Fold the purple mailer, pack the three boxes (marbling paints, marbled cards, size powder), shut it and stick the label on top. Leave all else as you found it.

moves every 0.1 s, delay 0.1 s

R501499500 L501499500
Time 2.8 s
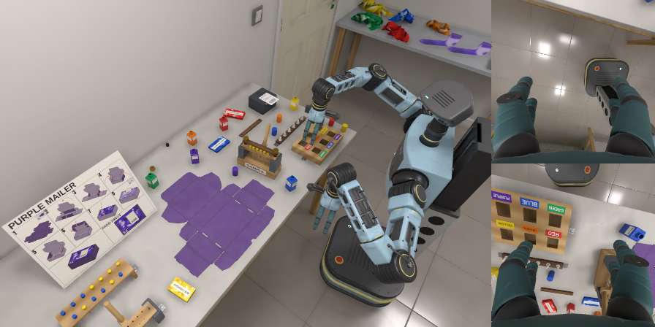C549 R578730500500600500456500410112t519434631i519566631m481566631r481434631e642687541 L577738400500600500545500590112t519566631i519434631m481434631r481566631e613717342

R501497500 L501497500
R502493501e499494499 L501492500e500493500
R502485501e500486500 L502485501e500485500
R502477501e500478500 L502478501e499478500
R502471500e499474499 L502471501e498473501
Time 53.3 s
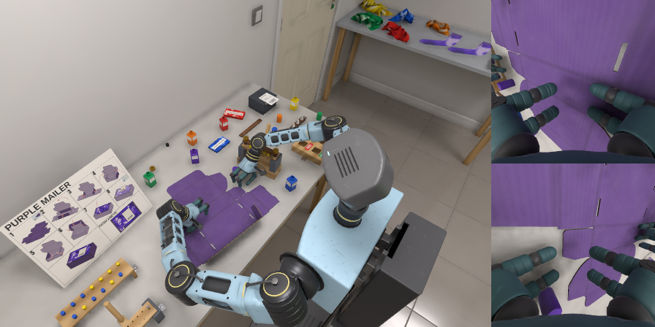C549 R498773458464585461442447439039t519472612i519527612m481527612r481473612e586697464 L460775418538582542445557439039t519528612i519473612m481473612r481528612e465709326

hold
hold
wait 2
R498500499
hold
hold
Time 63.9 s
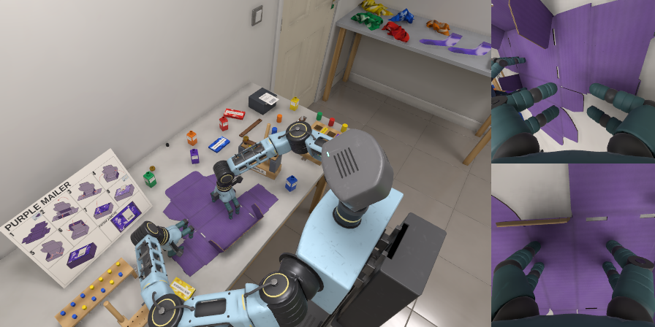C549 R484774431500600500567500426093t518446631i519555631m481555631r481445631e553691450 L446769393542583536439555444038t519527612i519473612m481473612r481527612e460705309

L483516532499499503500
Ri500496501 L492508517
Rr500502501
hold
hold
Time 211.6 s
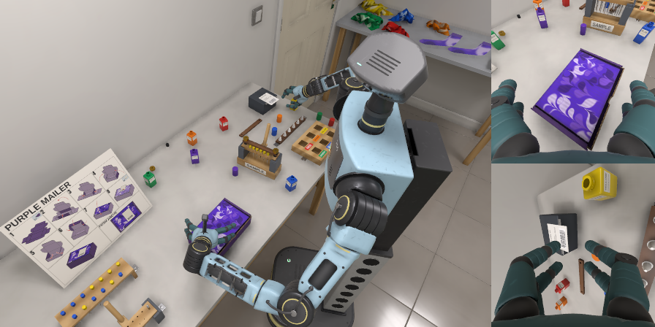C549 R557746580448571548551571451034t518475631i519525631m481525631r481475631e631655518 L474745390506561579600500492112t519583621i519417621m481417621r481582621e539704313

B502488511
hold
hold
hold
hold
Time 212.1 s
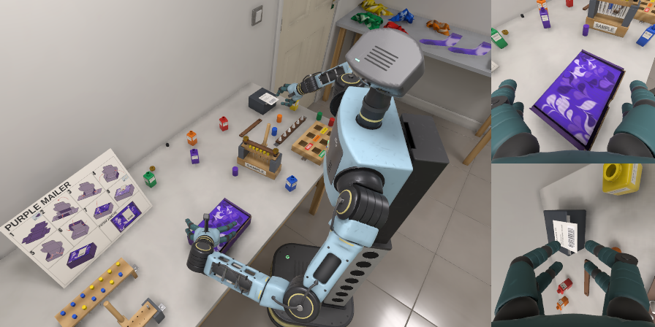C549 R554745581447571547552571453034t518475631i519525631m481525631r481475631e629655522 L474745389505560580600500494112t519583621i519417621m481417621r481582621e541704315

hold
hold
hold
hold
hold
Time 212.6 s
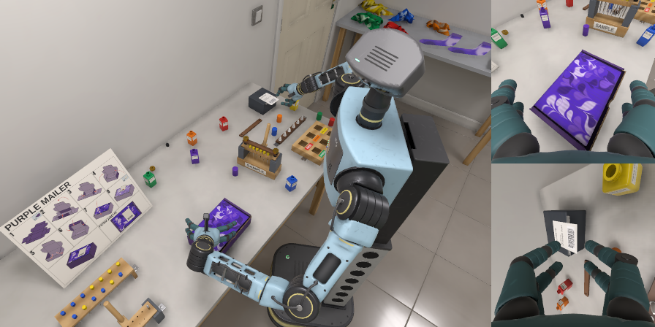C549 R554746582447571547552571452034t518475631i519525631m481525631r481475631e628655522 L474745390505561579600500494112t519583621i519417621m481417621r481582621e541704315

hold
Re495494504
Re493490506
Re491489506
Re491490505 Le500499501
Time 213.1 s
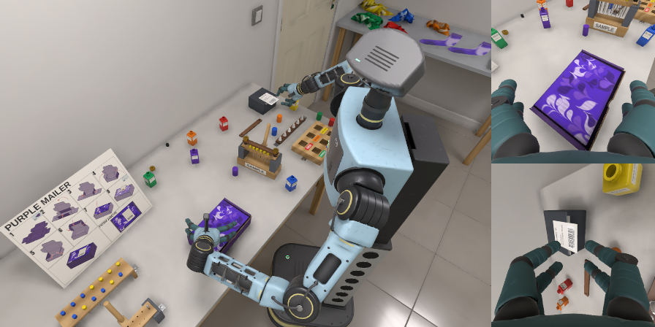C549 R554746582448571547552571452034t518475631i519525631m481525631r481475631e627652524 L474745390505560579600500494112t519583621i519417621m481417621r481582621e541703315

Re491491505
Re489490506
Re490489505
Re488491506
Re487490506
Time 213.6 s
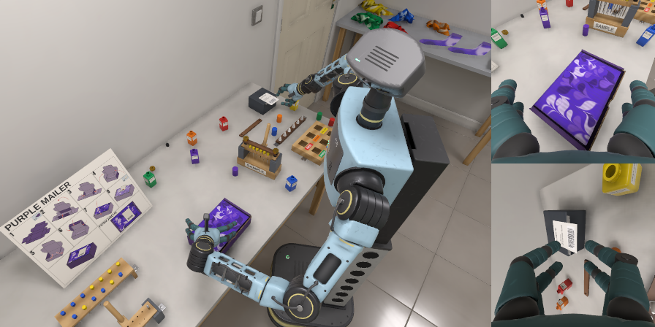C549 R554746582448571547552571452034t518475631i519525631m481525631r481475631e622648526 L474745390505561579600500494112t519583621i519417621m481417621r481582621e541704315

Re486489506
Re485489506
Re484489506
Re482488506
Re480487506
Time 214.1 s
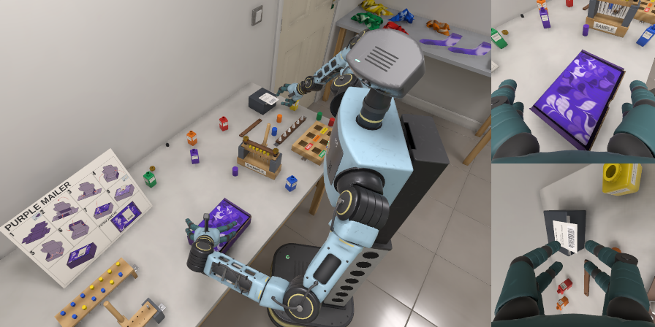C549 R554746582448571547552571452034t518475631i519525631m481525631r481475631e616643528 L474745390505561579600500494112t519583621i519417621m481417621r481582621e541704315

Re479489506
R499501500t500501500i500499500m500499500r500501500e478492506
R493509506e478505508
R486519513500499500500
R482525517501499500500
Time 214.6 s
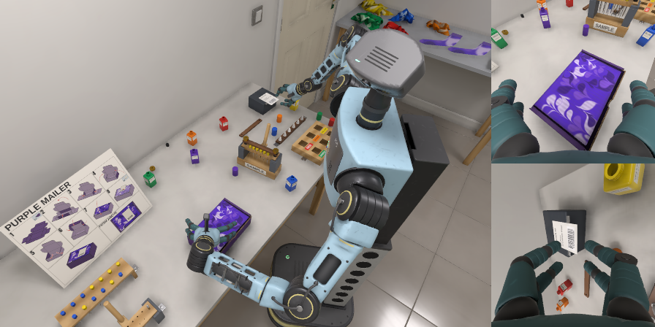C549 R552748584447571547553570452032t518475631i519524631m481524631r481476631e607643531 L474745390505560580600500494112t519583621i519417621m481417621r481582621e541704315

R482525518
R485522515
R488518512
R493511507
R497505503
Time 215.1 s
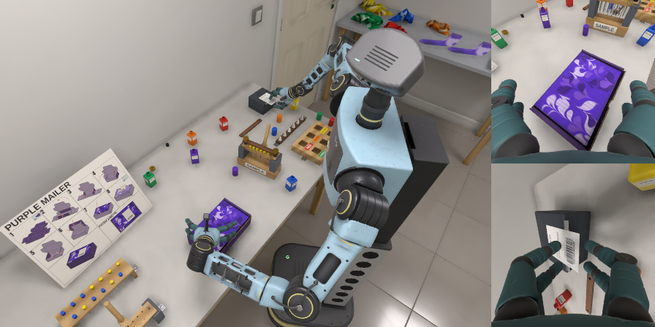C549 R545758590447571547553571453032t518476631i519524631m481524631r481476631e600653534 L474745390505561579600500494112t519583621i519417621m481417621r481582621e541704315

hold
Rt500506500i500495500m500495500r500505500
hold
Rt500506500i500495500m500495500r500505500
Rt500506500i500495500m500495500r500505500
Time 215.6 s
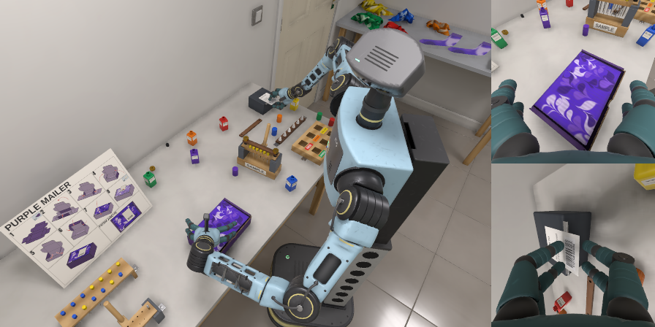C549 R545758590447571547553571453022t518481631i519519631m481520631r481480631e600654534 L474745390505561579600500494112t519583621i519417621m481417621r481582621e541704315

Rt500506500i500495500m500495500r500505500
Rt500506500i500495500m500495500r500505500
Rt500506500i500495500m500495500r500505500
Rt500506500i500495500m500495500r500505500
Rt500506500i500495500m500495500r500505500
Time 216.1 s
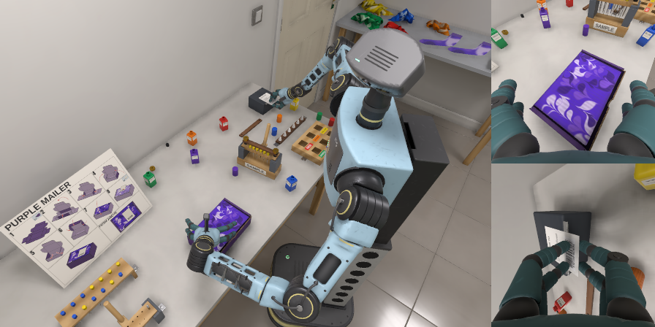C549 R545758590447571547553571453006t518490632i519513631m481513631r481487631e600654534 L474745390505560579600500494112t519583621i519417621m481417621r481582621e541704315

Rt500501500i500495500m500495500r500505500
Ri500494500m500495500r500505500
Rt501504498i500497499m500498499r500502499
Rt501508497i500495497m500494497r500506497
Rt500511496i500491495m500490495r500511495
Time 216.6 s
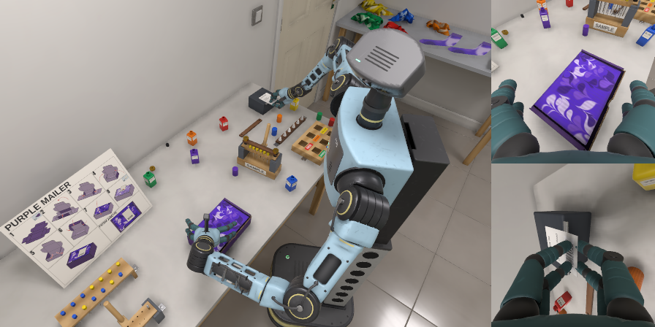C549 R545758590447571547553571453002t519492631i519510631m481510631r481491631e600654534 L474745390505560580600500494112t519583621i519417621m481417621r481582621e541704315

Rt500511495i500488494m500488494r500512494
hold
R501500499
R501500499t500509496i500490496m500490496
hold
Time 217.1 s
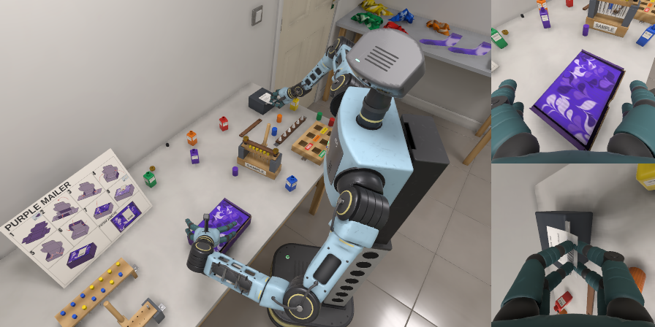C549 R545758590447570548553571454000t519494631i519508630m481508630r481493630e600654534 L474745390505560580600500494112t519583621i519417621m481417621r481582621e541704315

R501499499
hold
hold
hold
hold
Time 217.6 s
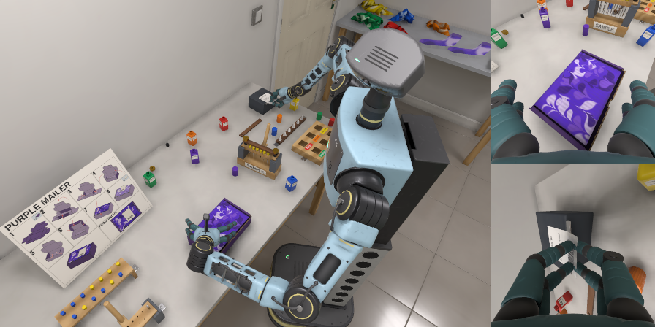C549 R545757591447570547553571453000t519494631i519507630m481507630r481494630e600653534 L474745390505560580600500494112t519583621i519417621m481417621r481582621e541704315

R500497500496500496500
R499495502492500491500
R498493503490500489500
R496492504489500488500e490492501 Le499500500
R495493504489500488500e485493502 Le498500500
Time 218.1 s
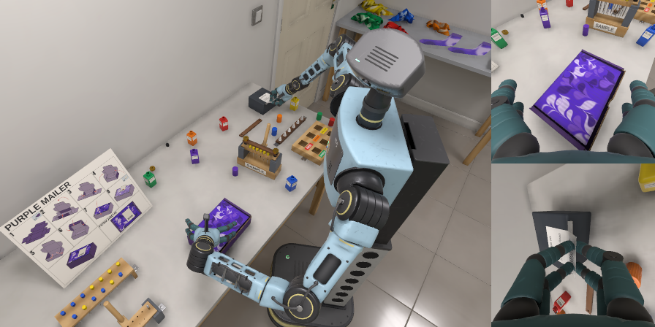C549 R544755591455580540560560447000t519494631i519507630m481506630r481494630e600651534 L474745390505560580600500494112t519583621i519417621m481417621r481582621e541704315

R493491505488500486500e484497502
R490488507486500484500
R489484509486500484500
R488479510487500485500
R489476511491501489500
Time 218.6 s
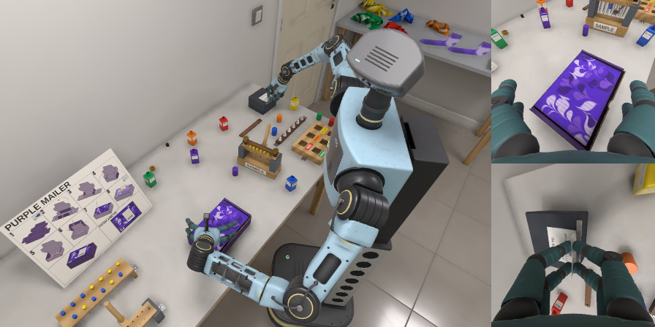C549 R540751594474594523571534438000t519495631i519506630m481506629r481494630e595654534 L474745390505561579600500494112t519583621i519417621m481417621r481582621e541704315

R489475511495501494500
R488474511
R487473511
R486471512
R485471513
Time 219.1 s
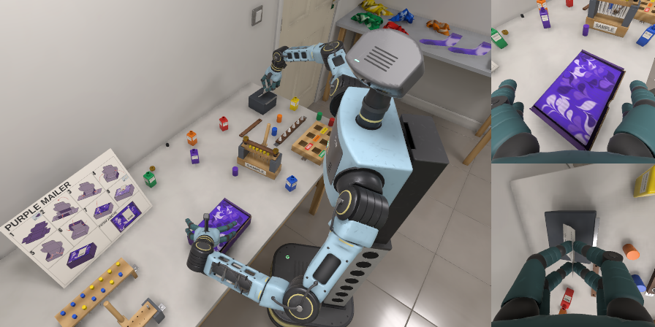C549 R534740600479596518572528436000t519495631i519506630m481506629r481494630e592660534 L474745390505561579600500494112t519583621i519417621m481417621r481582621e541704315

R488477510
R493486505
hold
R501498499500500500500
Ri501493497m501493497r501510496
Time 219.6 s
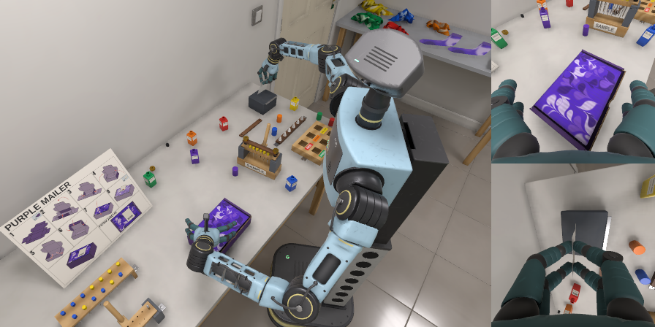C549 R531734603479596518572527436000t519495631i519506630m481506629r481494630e589663534 L474745390505561579600500494112t519583621i519417621m481417621r481582621e541704315

hold
hold
R487495474502500502500 L506499483494514507500
R475492447503499503500 L511498466488528515500
R468491424503499504500 L515496453484539521500
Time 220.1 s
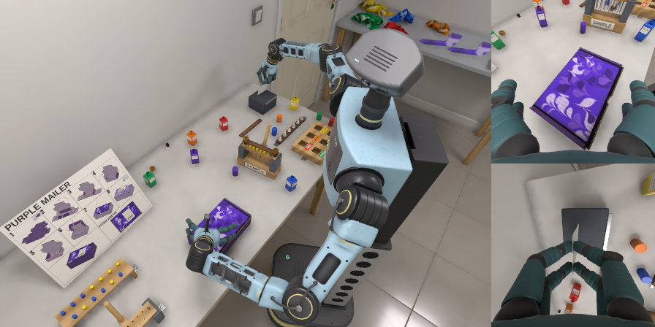C549 R529734600479596520572529437000t519495631i519507630m481506630r481494630e590661534 L475745388508564577599504486112t519583621i519417621m481417621r481582621e541703314

R467492415503499505500 L516496449482542522500
R466492415502499505500 L516497448481543522500
R465493416502498505500 L517497450481544522500
R465493418502498505500 L518497450481544522500
R466492418503498506500 L518497450481544521500
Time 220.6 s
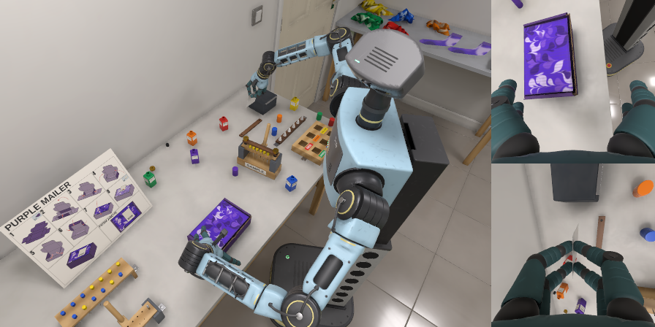C549 R512730562472593525571537440000t519495631i519507630m481506630r481494630e595646534 L482744364522587543562522424112t519583621i519417621m481417621r481582621e538692304

R470493417503499506500 L519497450480543521500
R473494416503499506500 L519497450481543522500
R478497415503499506500i501493497m501493497r501510495 L520497450481543522500
R481498414503499505500 L519497453482541520500
R483499414503499505500e472565487 L514498467487529514500
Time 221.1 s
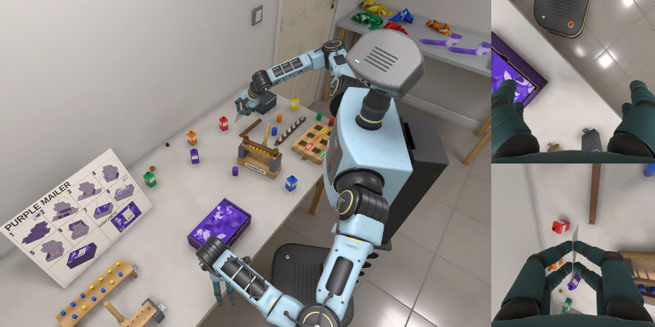C549 R500728526465589530569546443000t519495631i519507630m481506630r481494630e590663534 L490743342506600506499507400112t519583621i519417621m481417621r481582621e546679291

R483499414503499505500i501492497m501493497r501510495
R483499414504499506500i501492497m501493497r501510495 L502500495498505502500
R483500413504499505500i501492497m501493497r501510495
R483500413504499505500i501492497m501493497r501510495e444543461
R484500412503499505500i501492497m501493497r501510495e437523461
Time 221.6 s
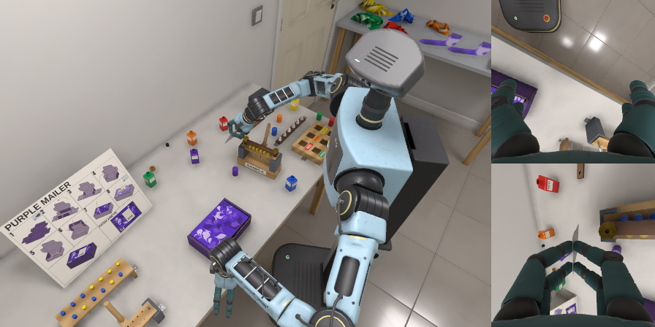C549 R492728490459584534565554447000t519495631i519507630m481506630r481494630e572689521 L491743337500600500485500401112t519583621i519417621m481417621r481582621e548675288

R487500413503498505500i501492497m501493497r501510495e434507461 L502499500
R490502413503498505500t499508496i501492496m501493496r501510494e433498456
R495506414504498505500i501492496m501493496r501510494e435492450
R499508414504498505500i501492497m501492497r501510495e438486443
R503510414503498505500i501492497m501492497r501509496e443482436
